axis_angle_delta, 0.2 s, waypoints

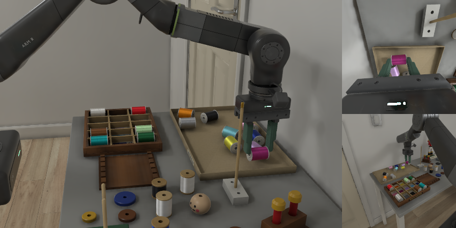R 733 -222 57, 0 0 -100, -100 -3 0, 42. Base. Camera 357 -985 471, 20 90 -38, 98 -22 1

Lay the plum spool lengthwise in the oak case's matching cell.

position: -0.8 0.9 2.1; rotation: -0.52 -0.85 -0.07 0.1; gripper: 3.9
base: 0.0 0.0 0.0
